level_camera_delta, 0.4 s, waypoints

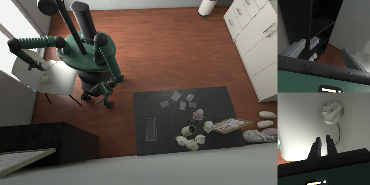R -1056 1478 866, 6 100 7, -99 7 -11, 17. L -333 1129 412, -79 40 -47, -51 0 86, 110. Base. Camera 2105, 3 93 38, 100 -3 0

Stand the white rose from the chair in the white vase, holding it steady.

R469551470534487498500 L500500500500500500500 B500500500
